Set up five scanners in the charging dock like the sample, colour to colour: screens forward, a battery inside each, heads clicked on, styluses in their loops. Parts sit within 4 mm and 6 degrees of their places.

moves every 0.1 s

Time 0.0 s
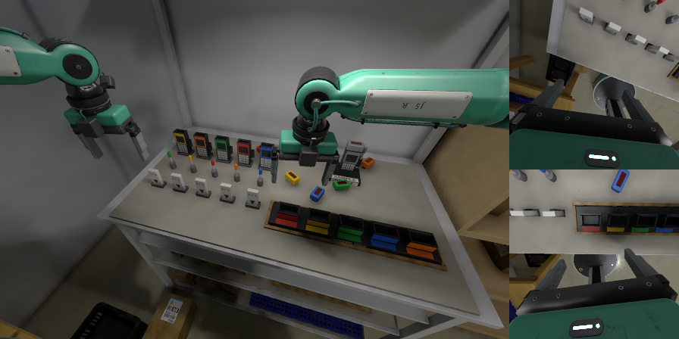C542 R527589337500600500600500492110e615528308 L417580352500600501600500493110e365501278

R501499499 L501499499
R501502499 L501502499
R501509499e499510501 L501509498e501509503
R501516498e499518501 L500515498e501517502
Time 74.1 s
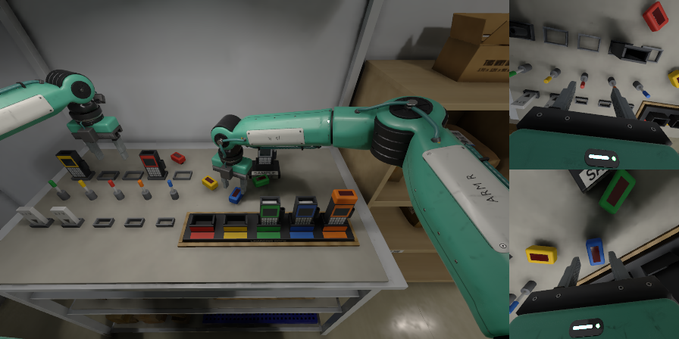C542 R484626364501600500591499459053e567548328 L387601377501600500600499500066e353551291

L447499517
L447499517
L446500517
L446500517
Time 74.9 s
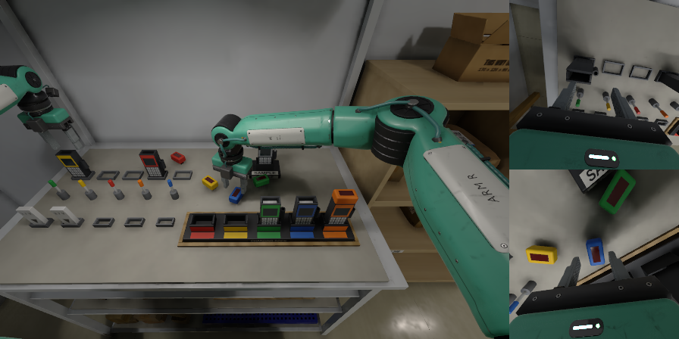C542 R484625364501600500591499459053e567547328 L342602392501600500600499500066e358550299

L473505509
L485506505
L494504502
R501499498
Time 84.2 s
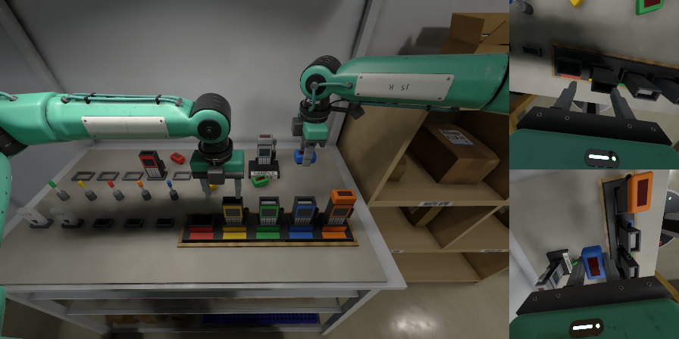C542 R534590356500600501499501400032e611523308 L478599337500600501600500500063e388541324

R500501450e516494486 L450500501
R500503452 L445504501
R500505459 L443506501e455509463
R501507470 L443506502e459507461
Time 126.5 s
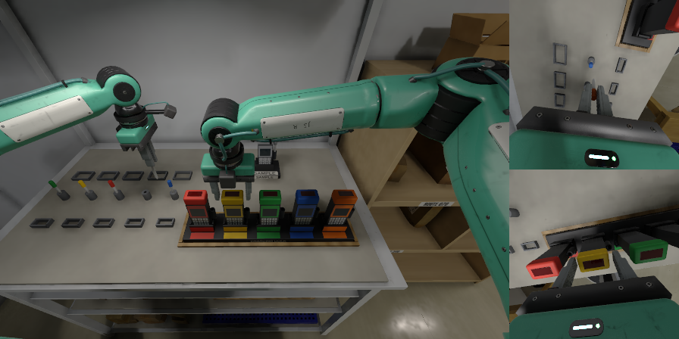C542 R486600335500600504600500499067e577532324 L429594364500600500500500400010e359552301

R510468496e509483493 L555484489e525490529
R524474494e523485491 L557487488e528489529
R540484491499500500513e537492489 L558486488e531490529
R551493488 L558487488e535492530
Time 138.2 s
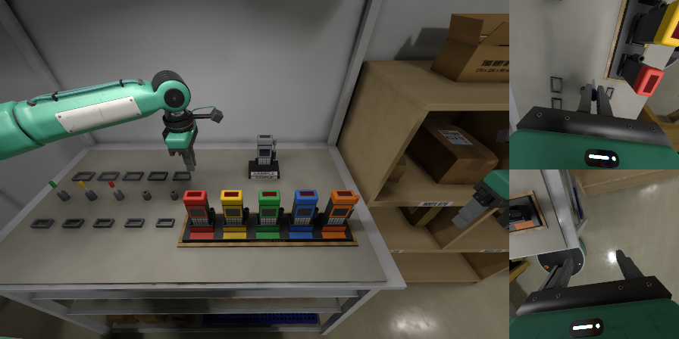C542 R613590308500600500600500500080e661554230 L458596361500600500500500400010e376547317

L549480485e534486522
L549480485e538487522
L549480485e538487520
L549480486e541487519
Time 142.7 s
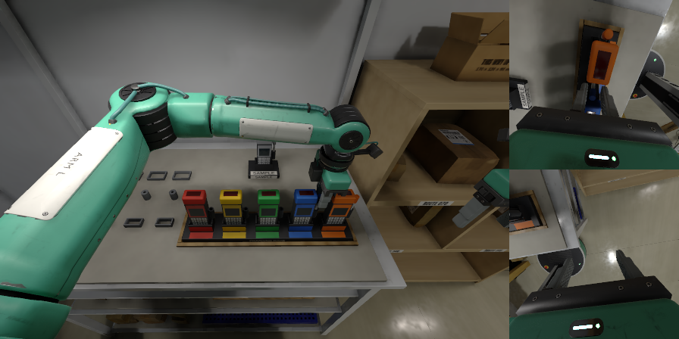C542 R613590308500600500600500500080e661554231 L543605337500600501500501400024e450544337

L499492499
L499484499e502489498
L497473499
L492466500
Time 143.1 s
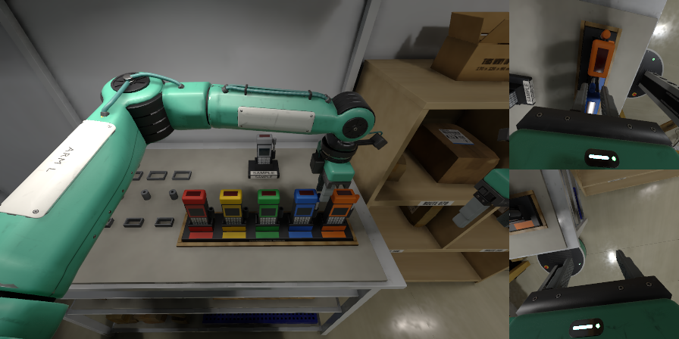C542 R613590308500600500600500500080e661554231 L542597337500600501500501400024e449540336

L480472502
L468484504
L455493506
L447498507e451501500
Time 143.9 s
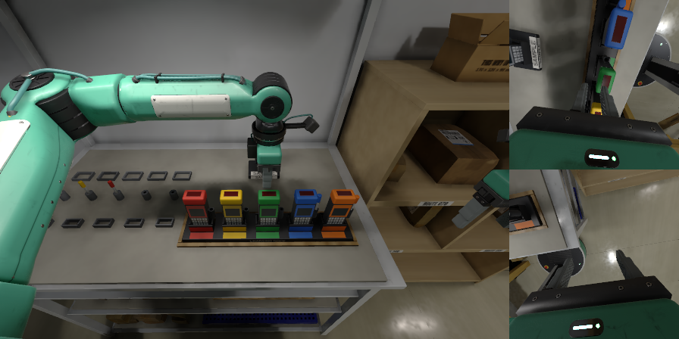C542 R613590308500600500600500500080e661554231 L504592343501600501500501400024e414538334

L443501507e450505485
L443500507e450505482
L443501507e451506479
L444501507
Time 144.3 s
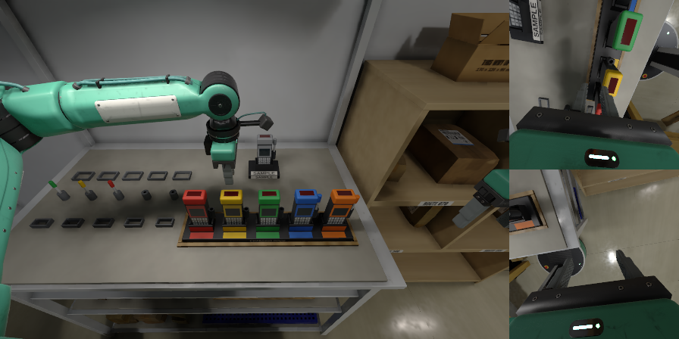C542 R613590308500600500600500500080e661554230 L481593346501600501500501400024e392540327

L443501507
L443501507
L444501507e461506471
L444502507e464506470
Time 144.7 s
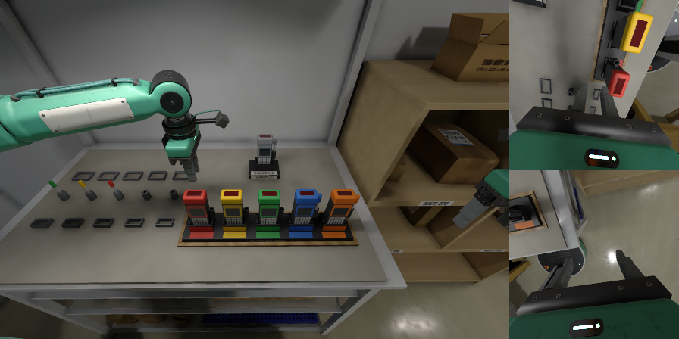C542 R613590308500600500600500500080e661554230 L457593350501600501500501400024e373544315

L444504507e466508469
L444506507e468509468
L444507507e471509468
L444507507e475509469
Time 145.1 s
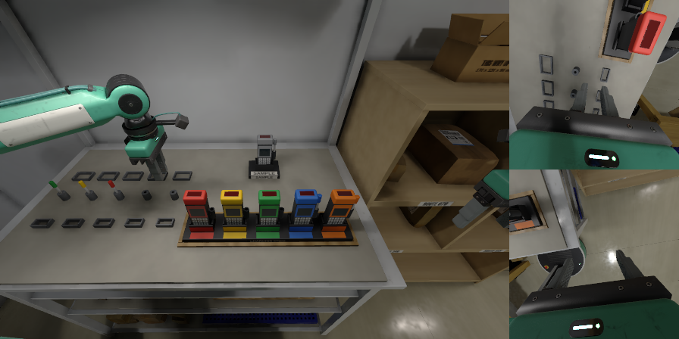C542 R613590308500600500600500500080e661555231 L434597353501600501500501400024e359548301

L445507507e478508470
L444507508
L444507508
L444508507
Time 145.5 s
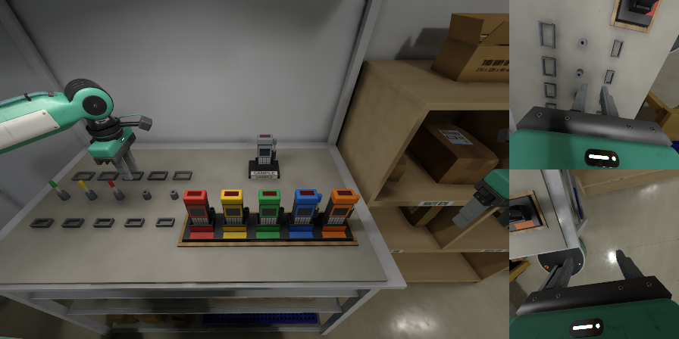C542 R613590308500600500600500500080e662554231 L410600357501600501500501400024e350551288

L445508507
L445507507
L445506507e492503482
L445507507e494502486
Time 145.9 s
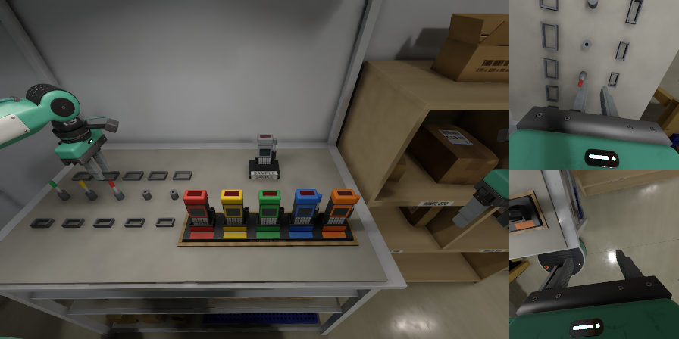C542 R614590308500600500600500500080e662555231 L387603361501600501500501400024e345554278

L445507508e495501487
L444507507
L445507507
L446507507
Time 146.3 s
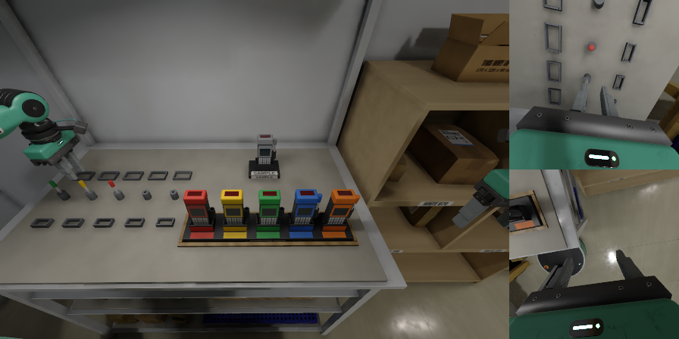C542 R614590308500600500600500500080e662554231 L363606364501600501500501400024e343555273

L445507507
L446507507
L453509506
L463510505
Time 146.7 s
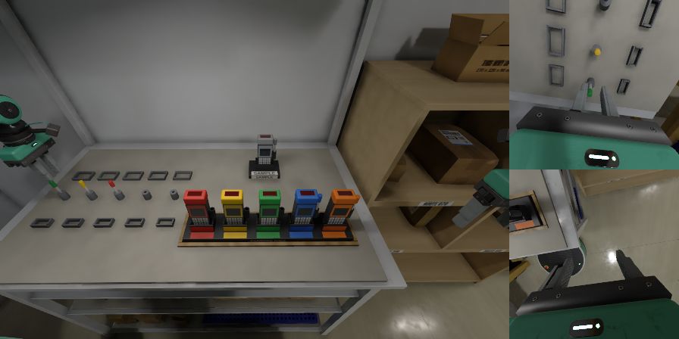C542 R614590308500600500600500500080e662554231 L342611367501600501500501400024e343556274

L475509503500500501500
L486508502
L494504500
hold
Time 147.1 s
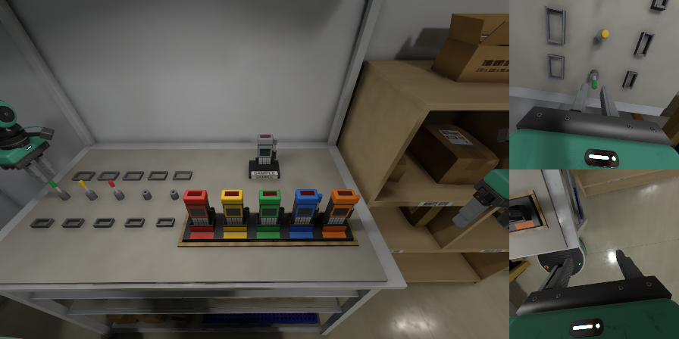C542 R614590308500600500600500500080e662554231 L336614368500600500500500400024e344557275

L501499499500500500500
L501499499
L501500499
L502504499e501498502
L503510499e502499503
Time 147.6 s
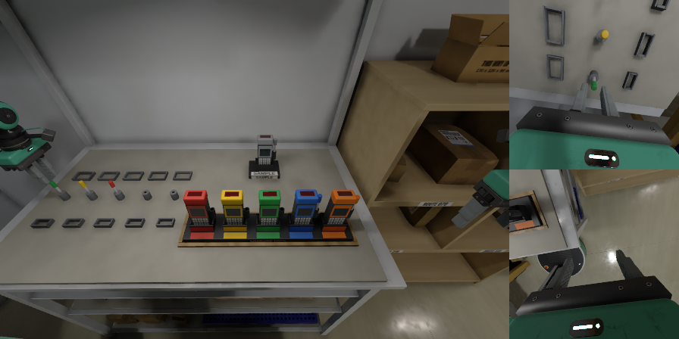C542 R614590308500600500600500500080e662555231 L337616368500600500500500400024e344557275

L502516499e501501504
L501519499
L501515499
L501509499
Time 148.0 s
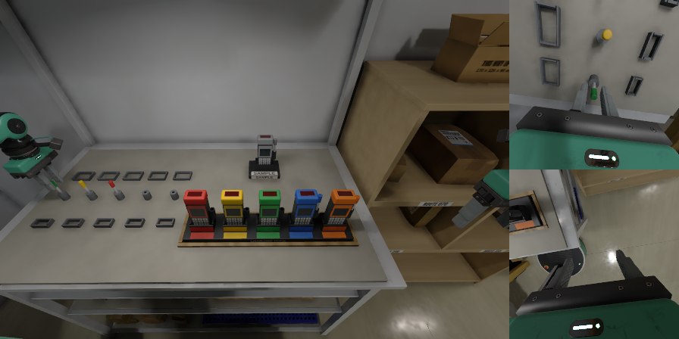C542 R614590308500600500600500500080e662554231 L337623368500600500500500400024e344558276

L501503499500500500500
hold
hold
L500499499500500500476
hold
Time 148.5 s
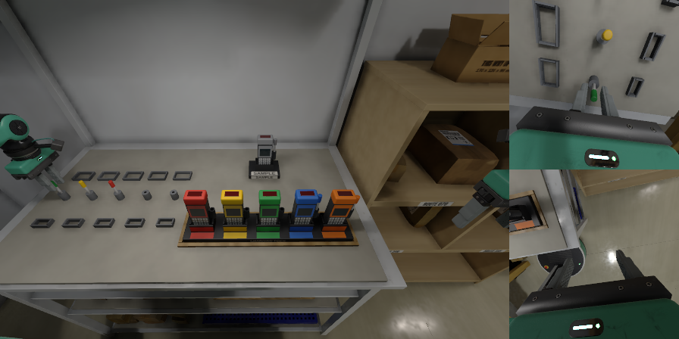C542 R614590308500600500600500500080e662554231 L337623368500600500500500400022e344558276

hold
hold
L500494499
L500487499
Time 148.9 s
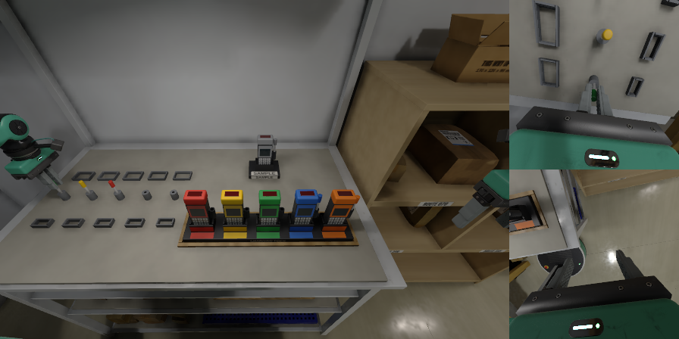C542 R614590308500600500600500500080e662554231 L337623368500600500500500400010e344558276

L501475499
L502463499
L511456498
L524456495
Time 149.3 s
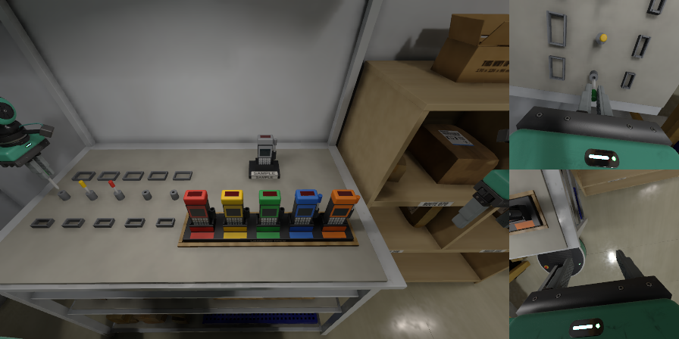C542 R614590308500600500600500500080e662554231 L339609368500600500500500400010e344556275

L536462493
L545467492
L551474491e501493501
L554481490e502492504
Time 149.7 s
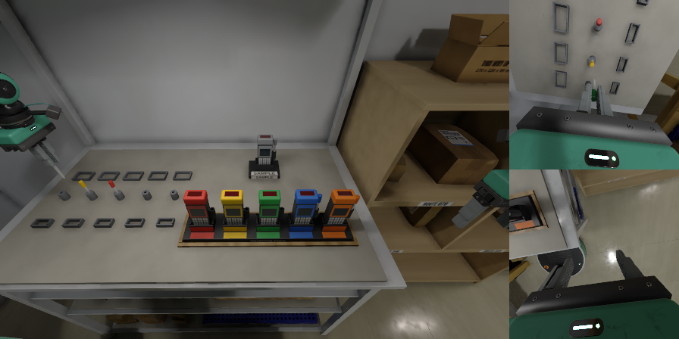C542 R614590308500600500600500500080e662554231 L357595365500600500500500400010e343553274

L555486490
L558489490
L558489490
L557490490
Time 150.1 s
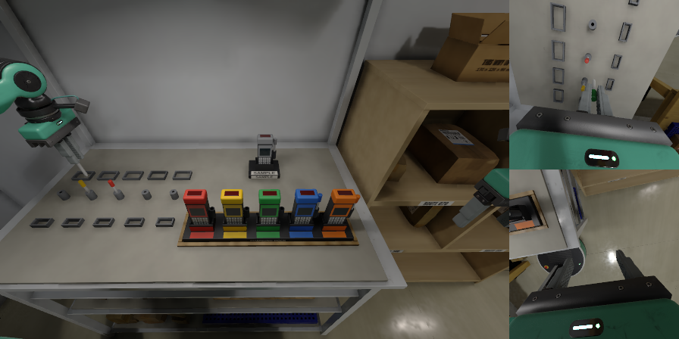C542 R614589308500600500600500500080e662554231 L380590361500600500500500400010e345551277

L557489490
L557490489e509491519
L557489489
L557489490
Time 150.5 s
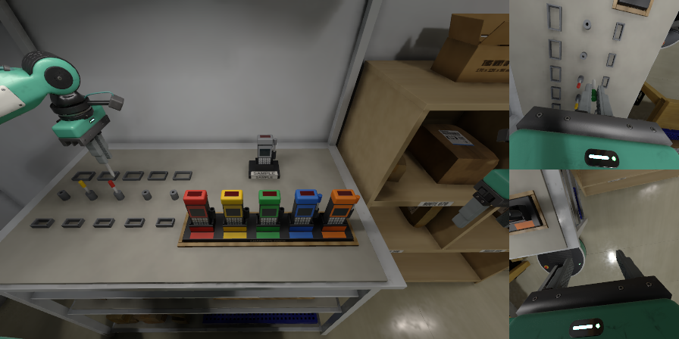C542 R614590308500600500600500500080e662554231 L404586357500600500501500400010e348548284

L557489490
L556489490e519489529
L556488490e522486530
L556488490e525485531
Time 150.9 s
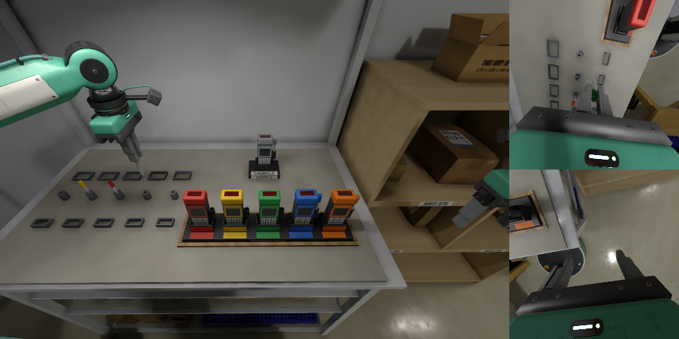C542 R613590308500600500600500500080e662554231 L428581353500600500500500400010e356543296

L556489489
L556489489
L556489489
L556489490e537484531
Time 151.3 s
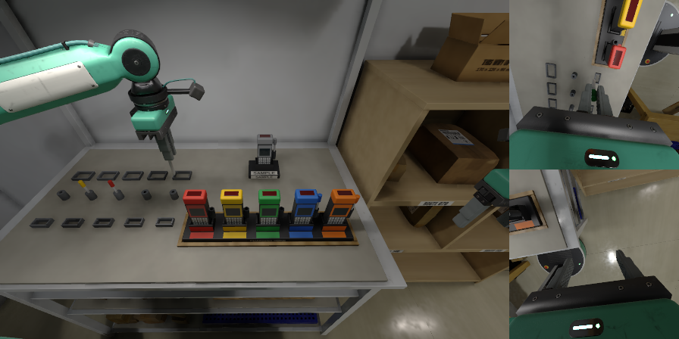C542 R613590308500600500600500500080e661554231 L452576349500600500500500400010e369538310

L556491490e540482529
L556493490
L555496489
L556498490
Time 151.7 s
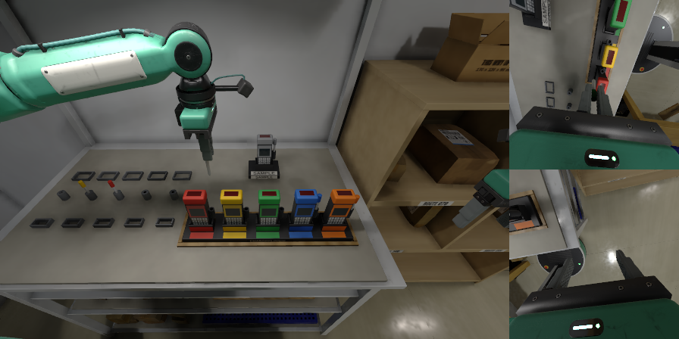C542 R613590308500600500600500500080e661554231 L476574344500600500500500400010e387531322

L555499490e548490522
L555498490
L556498489
L555498489
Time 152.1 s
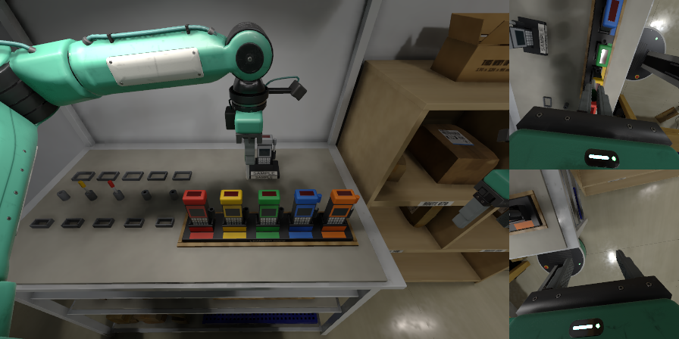C542 R613590308500600500600500500080e661554231 L500573340500600499500499400010e408528330

L550501490e549494510
L542506492
L530510494
L515511496
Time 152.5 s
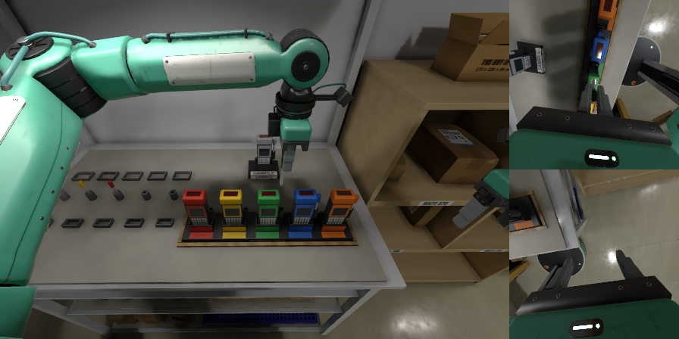C542 R613590308500600500600500500080e661554231 L519576337500600499500499400010e425527333

L504509498
hold
L499500499
hold
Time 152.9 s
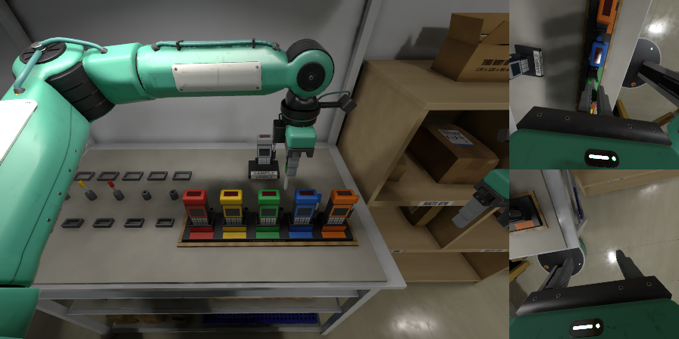C542 R613590308500600500600500500080e661554231 L520578337501600500500500400010e427528334

hold
hold
L498506499
L497514498501500500500
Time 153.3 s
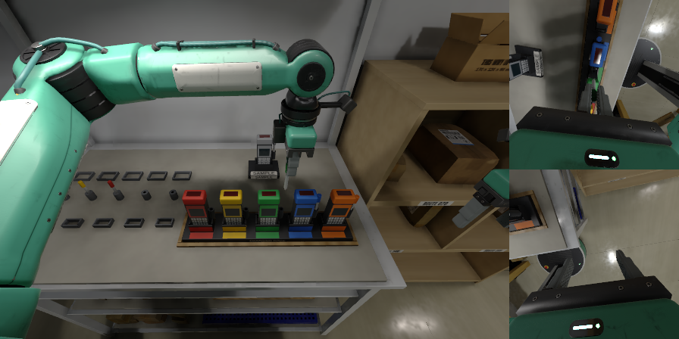C542 R613590308500600500600500500080e661554231 L520579337501600500500500400010e427528334

L497525498
L497532499
L497533499e501515504
L498527499
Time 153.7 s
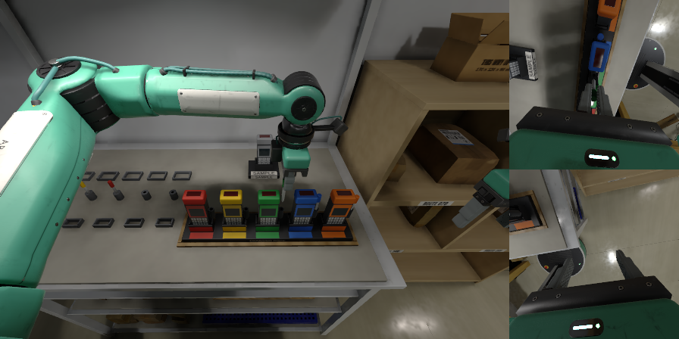C542 R613590308500600500600500500080e661554231 L520592337500600500500500400010e426534336

L499521499
L499517498
L499517498
L499518499
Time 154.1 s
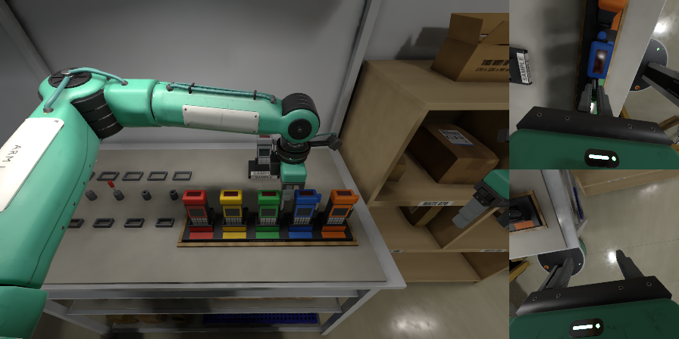C542 R613590308500600500600500500080e661554231 L520600336500600500500500400010e427539337

L499516499
L499511499500500500514
hold
hold
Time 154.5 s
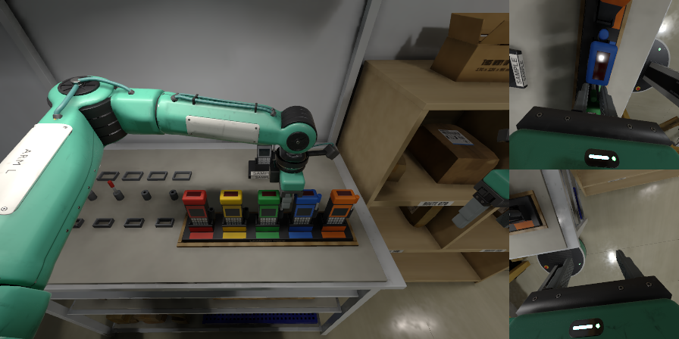C542 R613590308500600500600500500080e661554230 L520606336500600500500500400024e427542337

hold
L499498499
L499492499
L498484499
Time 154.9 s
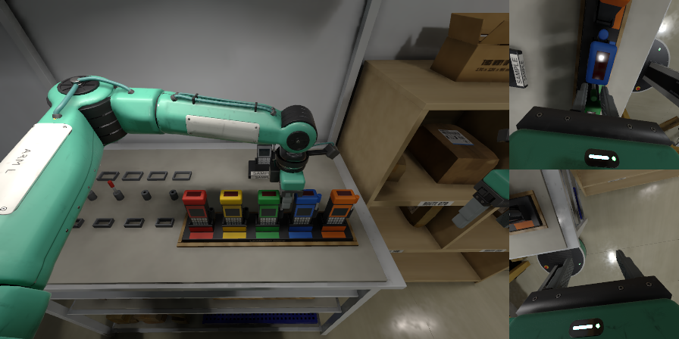C542 R613590308500600500600500500080e661554230 L520604336500600500500500400024e427541337

L496473500e498485497
L492467500e494480495
L481472503
L467484505
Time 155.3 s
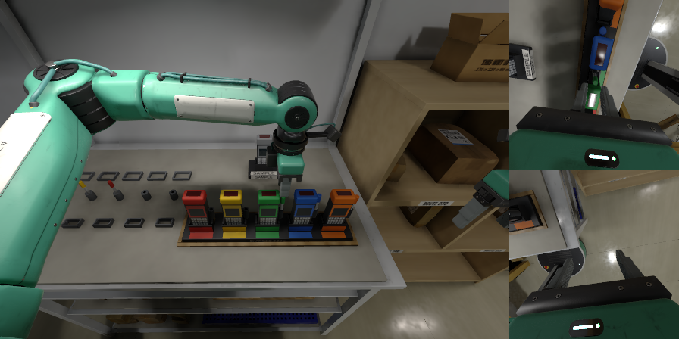C542 R613590308500600500600500500080e661554231 L516593337500600501500501400024e423535335

L454493508
L447499509
L444501510e450505485
L444501510e451504482
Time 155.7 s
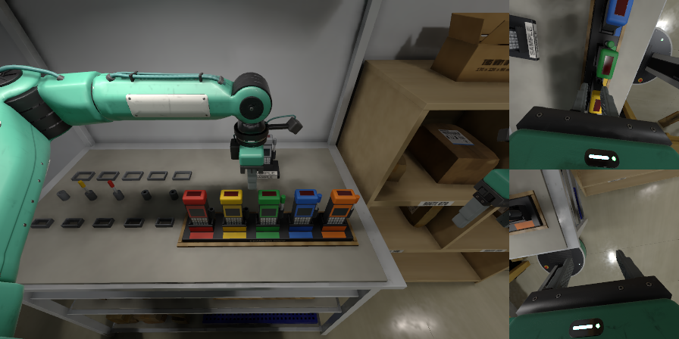C542 R613590308500600500600500500080e661554230 L496592341501600500500500400024e403536330

L443501510e451506479
L444502509e453508477
L442502510e455507474
L443501510
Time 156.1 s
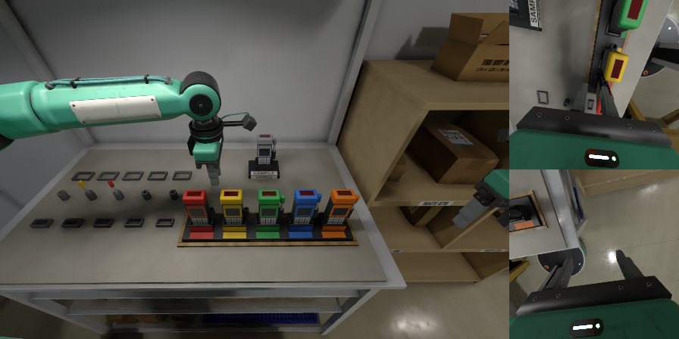C542 R613590308500600500600500500080e661554230 L472593346501600500500500400024e382539321

L443501510
L443502510
L444504510
L443507510e469509469
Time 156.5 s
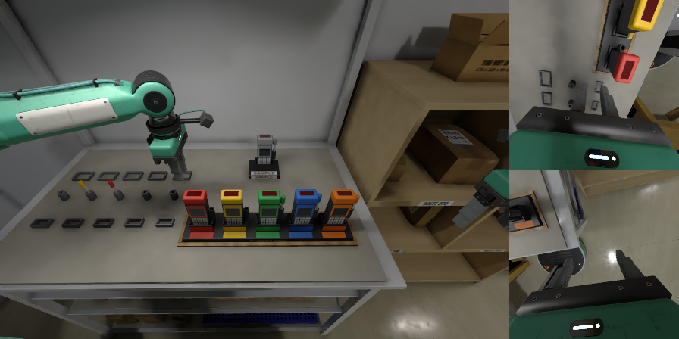C542 R613590308500600500600500500080e661554230 L448594351501600500500500400024e366544308

L445509510
L445509510
L445510510
L445510510
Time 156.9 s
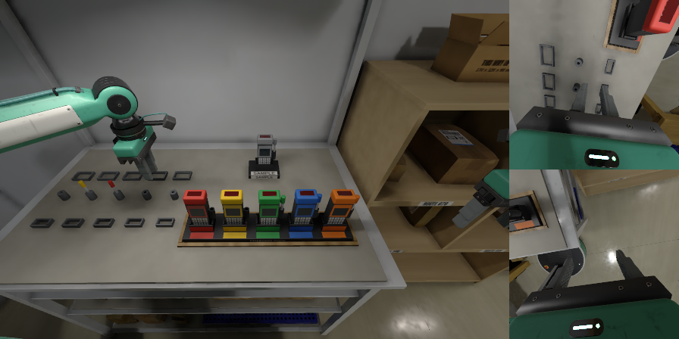C542 R613590308500600500600500500080e661554231 L425598356501600500500500400024e354548295

L444509510e484507475
L444509510e486504476
L446509509
L445509510
